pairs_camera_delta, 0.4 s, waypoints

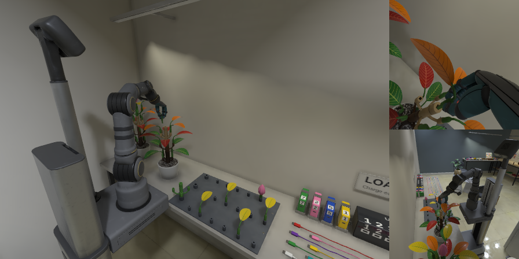R -202 -78 1123, 2 94 33, 62 -27 73, 4, tips 13 30 104, 20 48 105, 6 46 105. Base. Camera 715, -2 -94 -34

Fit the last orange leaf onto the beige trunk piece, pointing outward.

position x=-17 y=+21 z=+44 rotation rx=+0.5 ry=-0.4 rz=+0.1 grip=-4 thumb thumb_x=-1 thumb_y=+6 thumb_z=-2 index index_x=-1 index_y=-2 index_z=-1 middle middle_x=+0 middle_y=-3 middle_z=-1
